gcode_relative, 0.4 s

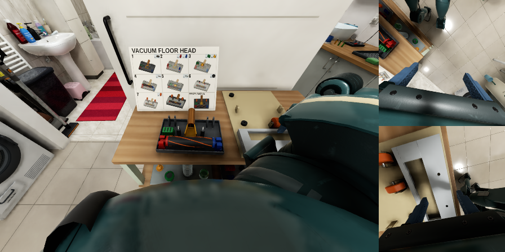R 116 -486 926, 1 -1 -100, -82 57 -1, 70. L 364 203 1162, 0 0 -100, 0 100 0, 110. Base. Head -34 49. Camera 94 -44 1300, 55 -37 -75, -57 -82 0

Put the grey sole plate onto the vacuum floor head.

T1 G91 G1 X0.8 Y1.2 Z-16.3
